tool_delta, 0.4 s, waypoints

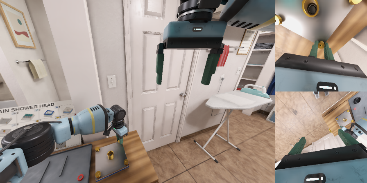R 117 58 235, 0 100 0, -100 0 3, 110. L -111 498 424, 0 100 0, -68 0 74, 20. Base. Camera 545, 0 36 93, 100 0 0

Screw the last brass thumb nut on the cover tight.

R500500499 L499499499500500596510 B500500500
